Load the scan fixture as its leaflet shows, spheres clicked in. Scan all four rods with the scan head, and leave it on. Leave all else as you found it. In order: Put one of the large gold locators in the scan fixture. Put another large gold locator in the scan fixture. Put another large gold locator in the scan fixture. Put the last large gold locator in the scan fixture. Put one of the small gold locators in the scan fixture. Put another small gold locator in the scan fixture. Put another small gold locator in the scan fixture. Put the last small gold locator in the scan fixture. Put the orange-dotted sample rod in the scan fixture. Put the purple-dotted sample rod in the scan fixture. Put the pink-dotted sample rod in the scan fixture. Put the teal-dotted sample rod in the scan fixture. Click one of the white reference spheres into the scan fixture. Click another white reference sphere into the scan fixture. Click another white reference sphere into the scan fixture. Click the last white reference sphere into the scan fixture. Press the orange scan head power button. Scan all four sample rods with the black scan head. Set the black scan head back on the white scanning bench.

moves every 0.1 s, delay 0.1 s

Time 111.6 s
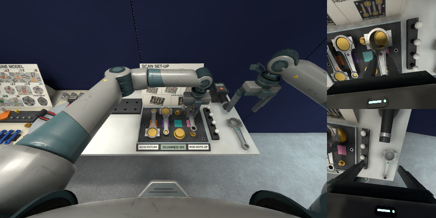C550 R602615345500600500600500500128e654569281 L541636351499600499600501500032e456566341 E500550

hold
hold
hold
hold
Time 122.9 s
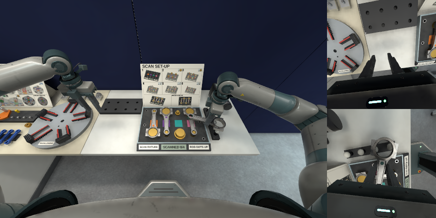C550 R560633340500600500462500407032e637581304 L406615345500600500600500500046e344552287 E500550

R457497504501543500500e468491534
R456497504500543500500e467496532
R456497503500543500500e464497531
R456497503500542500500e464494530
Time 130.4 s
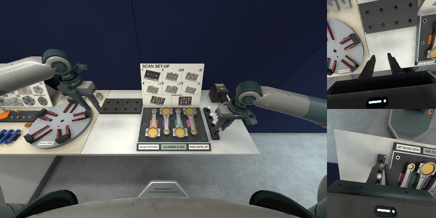C550 R576633329500600501400500500023e651567289 L406615346500600500600500500046e344552287 E500550

R449498480
R454518482
R469530487499500500500
R484531492
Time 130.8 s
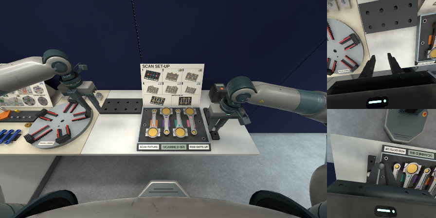C550 R564627324500600501400500500023e643568301 L406615346500600500600500500046e344553287 E500550

R495523496
R499513498
hold
hold
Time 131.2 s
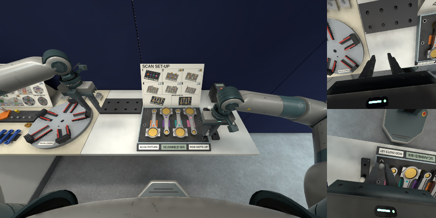C550 R558637322500600500400500500023e640574303 L406615346500600500600500500046e344553287 E500550

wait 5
R501499499
hold
hold
R501505499
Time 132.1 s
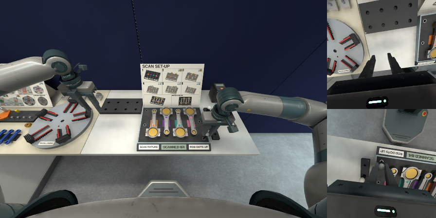C550 R558637322500600500400500500023e640574303 L406615346500600500600500500046e344553287 E500550

R501510499
R500513499
R500513500
R500512499
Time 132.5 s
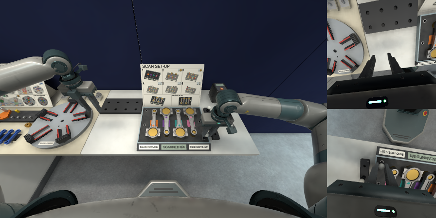C550 R558640322500600500400500500023e640576303 L406615346500600500600500500046e344553287 E500550

R500511500
R501512499
R501512499
R501511499
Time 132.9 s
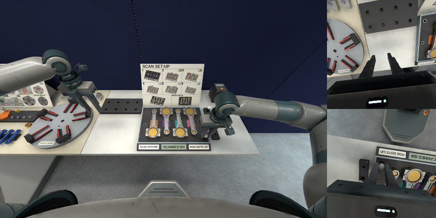C550 R558643322500600500400500500023e640578302 L406615346500600500600500500046e344553287 E500550

R501507499
R501503499
R501499499
hold
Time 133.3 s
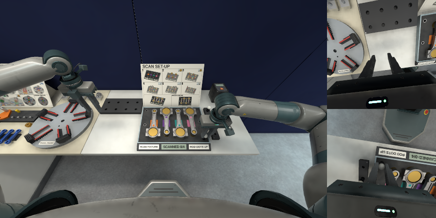C550 R558643322500600500400500500023e640578302 L406615346500600500600500500046e345553288 E500550

hold
hold
R501499499501500500515
hold
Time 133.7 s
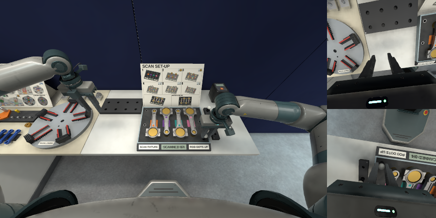C550 R558643322500600500400500500023e640578302 L406615346500600500600500500046e344553287 E500550

R501499499500500500500
R500499499
R500497499
R500489499
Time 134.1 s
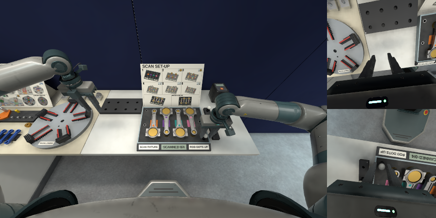C550 R558643322500600500400500500038e640578302 L406615346500600500600500500046e344552287 E500550

R501478501
R508468508
R516464518e510474497
R527472530e513475491
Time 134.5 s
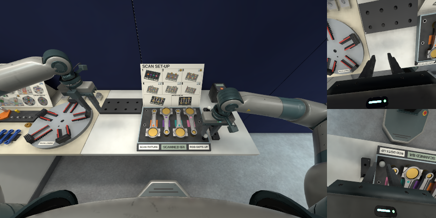C550 R559636323500600500400500500038e641575302 L406615346500600500600500500046e344553287 E500550

R536483539
R540494543
R539500542
R532507535
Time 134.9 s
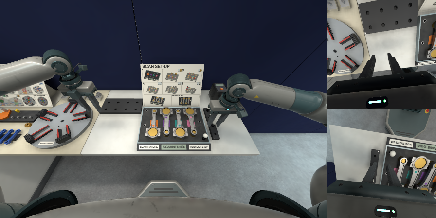C550 R570631335500600499400500500038e645568298 L406615346500600500600500500046e344553287 E500550

R524511525
R514511514
hold
hold
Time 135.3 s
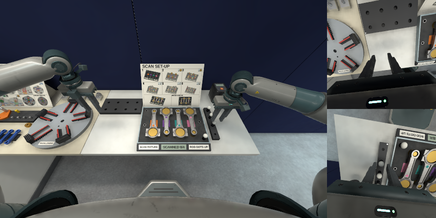C550 R577634343500600499400500500038e647568296 L406615346500600500600500500046e344553287 E500550

hold
hold
R500506500
R500512501
R500518501
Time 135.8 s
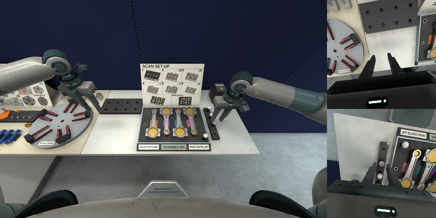C550 R577636344500600500400500500038e647569295 L406615346500600500600500500046e344553287 E500550

R500520500
R500518499
R500515499
hold
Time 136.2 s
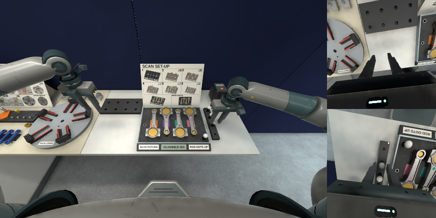C550 R577641344500600500400500500038e647571295 L406615346500600500600500500046e344553287 E500550

R500504499
hold
R500500499501500500462
hold
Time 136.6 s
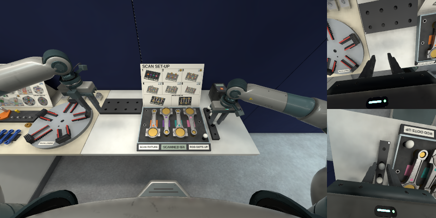C550 R577644344500600500400500500038e647573295 L406615346500600500600500500046e344553287 E500550

hold
R500499499500500500500
R500497499
R500487499
R499474500
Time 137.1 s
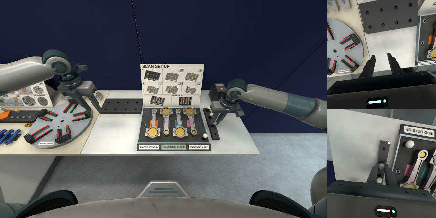C550 R577644344500600500400500500023e647573295 L406615346500600500600500500046e344553287 E500550

R496458501
R489449503e493479516
R472455509e482483530
R456471516
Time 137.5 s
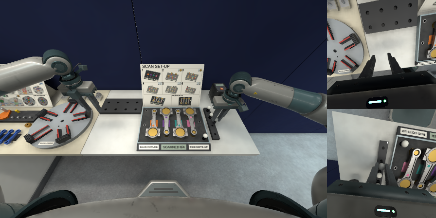C550 R576633345500600501400500500023e646569297 L406615346500600500600500500046e344553287 E500550

R449497518
R453518517
R469530510
R484531504
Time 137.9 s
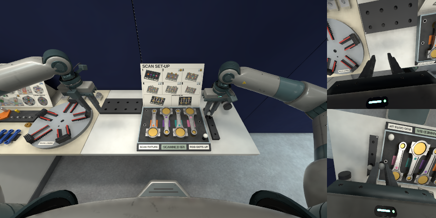C550 R562628350500600500400500500023e636568310 L406615346500600500600500500046e344552287 E500550

R495523500
hold
R500505499
hold
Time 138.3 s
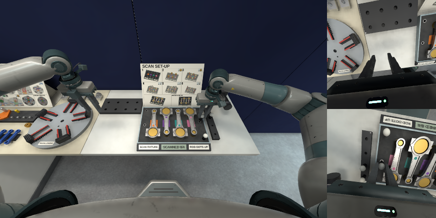C550 R558637351500600500400500500023e633573312 L406615345500600500600500500046e344552287 E500550

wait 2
R501499499
hold
R501502500
R501506501
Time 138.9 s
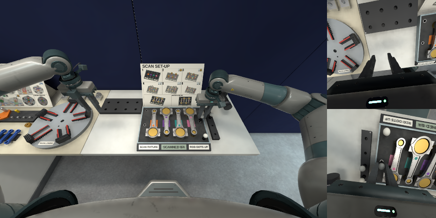C550 R558637351500600500400500500023e633573311 L406615345500600500600500500046e344552287 E500550

R501511501
R500512500
R500512499
R500512499
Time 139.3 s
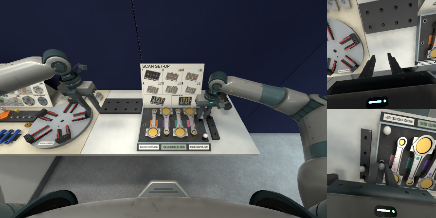C550 R558640352500600500400500500023e633575311 L406615345500600500600500500046e344552287 E500550

R501512499
R501512500
R501511499
R501510499
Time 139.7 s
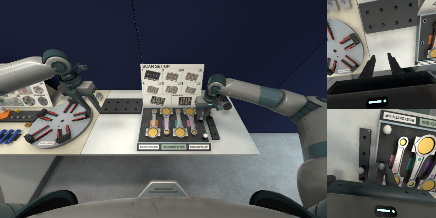C550 R558643352500600500400500500023e633576311 L406615346500600500600500500046e344553287 E500550

R501505499
R501501499
R501499499
R501498499
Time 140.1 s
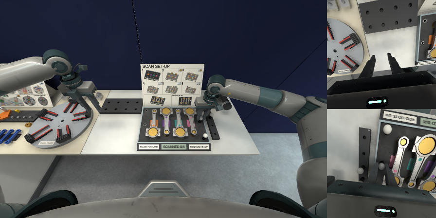C550 R558643352500600501400500500023e633576311 L406615346500600500600500500046e344553288 E500550

hold
hold
R501498499500500500515
hold
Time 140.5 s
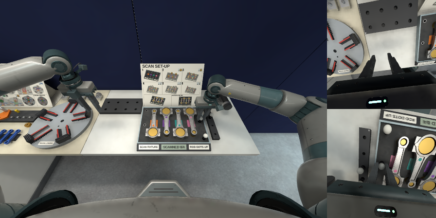C550 R558643352500600500400500500023e633576311 L406615346500600500600500500046e344552287 E500550

hold
hold
R500498499
R500489499
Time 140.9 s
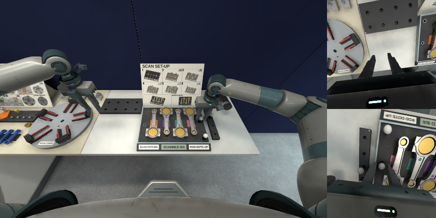C550 R558643352500600500400500500038e633576311 L406615346500600500600500500046e344552287 E500550

R502478500
R513467504e508480498
R526464509
R541473514
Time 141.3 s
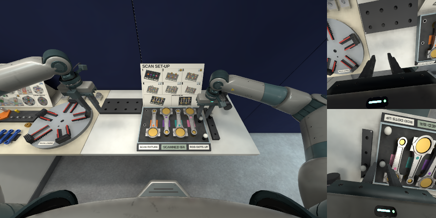C550 R560636352500600500400500500038e633574311 L406615345500600500600500500046e344553287 E500550

R548486517
R545501516
R535509512
R521511507
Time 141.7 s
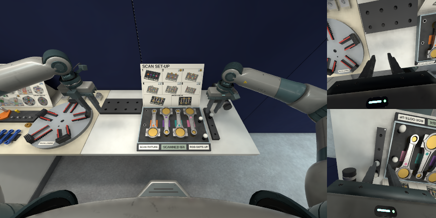C550 R573632358500600500400500500038e640568306 L406615346500600500600500500046e344553287 E500550

hold
R503503500
hold
hold
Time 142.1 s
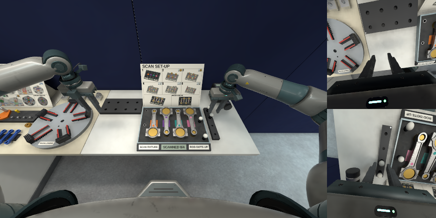C550 R577635359500600500400500500038e642569303 L406615346500600500600500500046e344553287 E500550

hold
R499506498
R499512498
R499518498
R500519498
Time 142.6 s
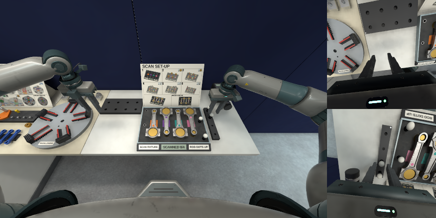C550 R577636359500600500400500500038e641570303 L406615346500600500600500500046e344553287 E500550

R500517498
R500514499
R500508499
R500504499
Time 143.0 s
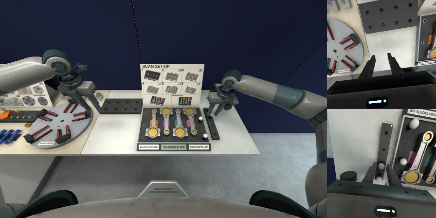C550 R577642359500600500400500500038e641572303 L406615346500600500600500500046e344553287 E500550

hold
R500500499500500500462
hold
hold
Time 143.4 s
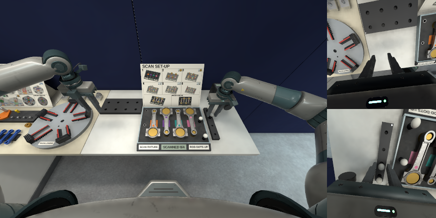C550 R577643359500600500400500500030e641573303 L406615346500600500600500500046e344553287 E500550

hold
R500498499
R500488499
R499476499
R497459499
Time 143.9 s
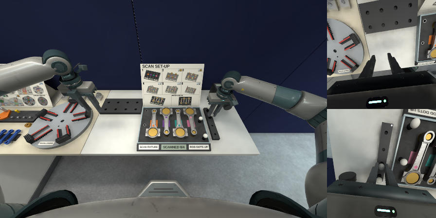C550 R577642359500600500400500500023e641573303 L406615345500600500600500500046e344553287 E500550

R491450498e497477510
R474454496
R456466494
R440481492
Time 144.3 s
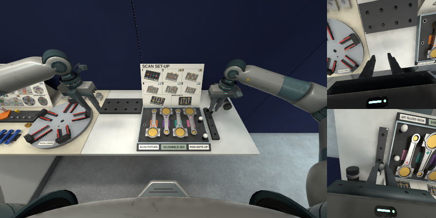C550 R572628358500600500400500500023e640567305 L406615346500600500600500500046e344552287 E500550

R433491491
R430497490
R430499490
R431499490
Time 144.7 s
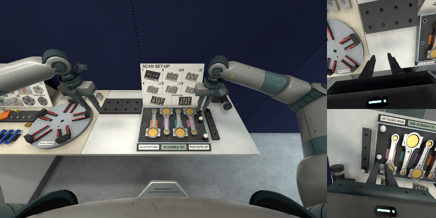C550 R552625355500600500400500500023e629567317 L406615345500600500600500500046e344552287 E500550

R431499490
R431499490
R430499490e440502532
R430499490
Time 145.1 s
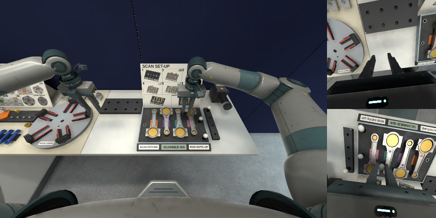C550 R529625353500600500400500500023e612569328 L406615345500600500600500500046e344552287 E500550

R430499490
R431499490
R431499490
R431499490
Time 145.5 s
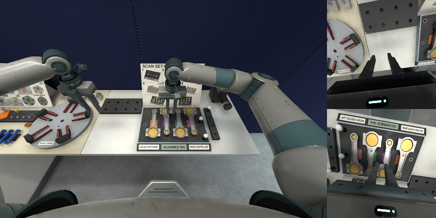C550 R507625350501600499400501500023e592569337 L406615345500600500600500500046e345552287 E500550

R431499490
R431500490
R433502490
R441513491
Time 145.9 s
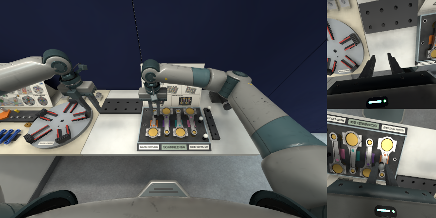C550 R487625347501600499400501500023e571570342 L406615345500600500600500500046e345552287 E500550

R453525493
R471532495
R486531497501500501500
R497522498
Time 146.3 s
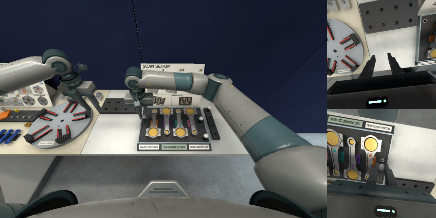C550 R470633345501600499400501500023e555573342 L406615345500600500600500500046e345552287 E500550

R501512499
hold
R501501499
hold
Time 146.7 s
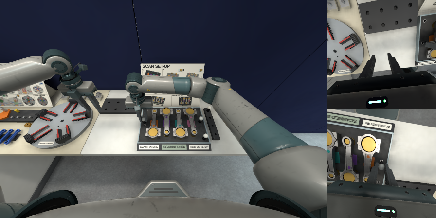C550 R469637345500600500400500500023e554576341 L406615345500600500600500500046e345552287 E500550

hold
hold
R501504499
R501509498
R501512498
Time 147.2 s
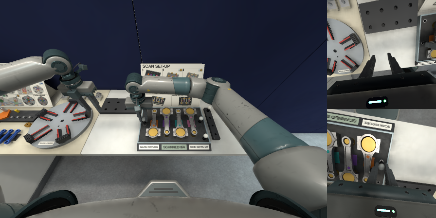C550 R469637345500600500400500500023e554577341 L406615345500600500600500500046e345552287 E500550

R501512498
R501511499
R501511500
R501512500
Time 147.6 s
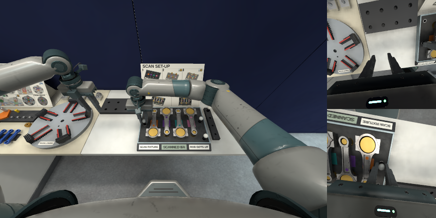C550 R469642345500600500400500500023e554579340 L406615345500600500600500500046e345552287 E500550

R501512500
hold
hold
R501503500
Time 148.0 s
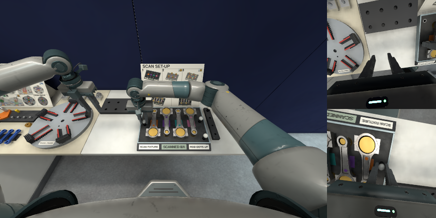C550 R469643345500600500400500500023e554580341 L406615346500600500600500500046e345553288 E500550

R501499500
hold
hold
hold
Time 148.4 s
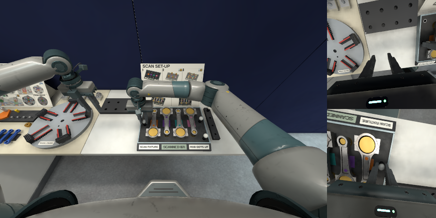C550 R469643345500600500400500500023e554580340 L406615346500600500600500500046e345552287 E500550

R501499499
hold
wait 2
R501499499500500500515
hold
